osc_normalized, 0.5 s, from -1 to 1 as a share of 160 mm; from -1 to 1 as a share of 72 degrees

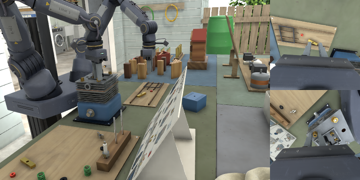R 355 -88 204, 0 0 -100, -90 43 0, 20. L 446 242 154, 0 0 -100, 22 -98 0, 26. Base. Camera 926 -806 462, -45 82 -34, 88 47 -5

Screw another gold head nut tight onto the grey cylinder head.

[0.001, -0.002, -0.001, 0.001, 0.003, 0.798, 0.64, 0.000, 0.000, 0.000, 0.000, 0.000, 0.000, 0.53, 0.000, 0.000, 0.000]
